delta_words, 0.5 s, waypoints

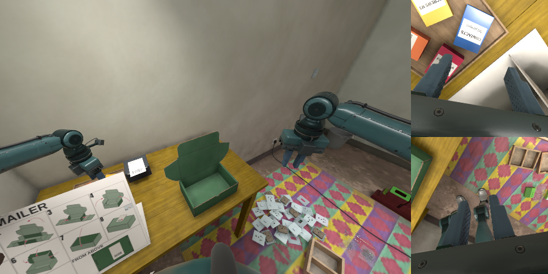R 291 346 330, 0 100 0, 98 0 -19, 26. L -448 479 366, 6 100 -2, 90 -6 -43, 69. Base. Camera 1419, 0 58 81, 100 0 0

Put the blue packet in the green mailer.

R right 0 L left 12 down 97 away 5 cw 11 B500500500
